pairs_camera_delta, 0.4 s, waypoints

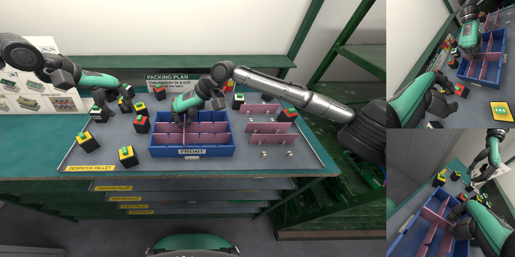R -30 -13 514, -2 65 76, -100 -3 -1, 0, tips 15 41 124, 23 54 126, 6 55 125, -10 42 58, -22 41 52. L -234 -60 454, 0 66 75, -63 58 -52, 25, tips 15 -27 124, 23 -67 125, 6 -67 125, -10 -41 66, -21 -39 59. Base. Head -1 43. Camera 461, 0 -66 -75

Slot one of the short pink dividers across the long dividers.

R: position x=+0 y=+16 z=+20 rotation rx=-0.4 ry=+0.0 rz=+0.0 grip=+1 thumb thumb_x=+1 thumb_y=+7 thumb_z=-2 index index_x=-1 index_y=-5 index_z=-2 middle middle_x=+0 middle_y=-3 middle_z=-2 ring ring_x=+0 ring_y=+0 ring_z=+0 little little_x=+0 little_y=+0 little_z=+0 | L: position x=+0 y=+0 z=+0 thumb thumb_x=+0 thumb_y=+0 thumb_z=+0 index index_x=+0 index_y=+0 index_z=+0 middle middle_x=+0 middle_y=+1 middle_z=+0 ring ring_x=+0 ring_y=+0 ring_z=+0 little little_x=+0 little_y=+1 little_z=-1 | base forward=+0 left=+0 turn_left=+0.0
